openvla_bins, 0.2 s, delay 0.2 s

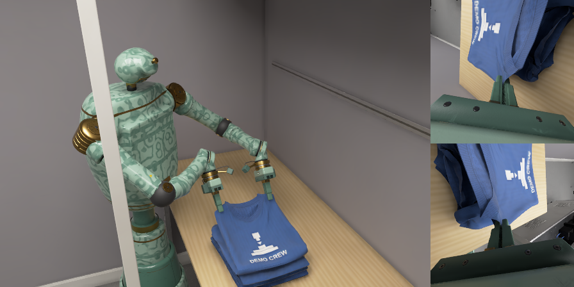R 20 262 1586, 29 95 -9, 25 -16 -96, 3. L 225 223 1648, 20 97 -14, -24 19 95, 3. Base. Camera 1072, -4 -91 -41

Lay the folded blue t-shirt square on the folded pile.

128 128 128 127 128 128 0 128 128 128 127 128 127 13 128 128 128
